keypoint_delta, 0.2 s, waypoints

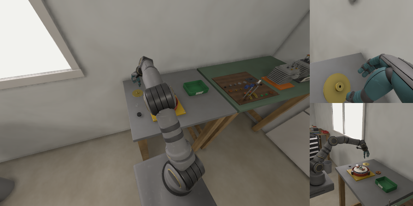R -125 491 614, 0 100 0, -66 0 75, 46, tips 13 10 105, 18 68 106, 3 69 106. Base. Camera 592, 0 75 66, 100 0 0

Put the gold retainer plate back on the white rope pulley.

R492548506503501499493500502t500499500i500499500 B500500500
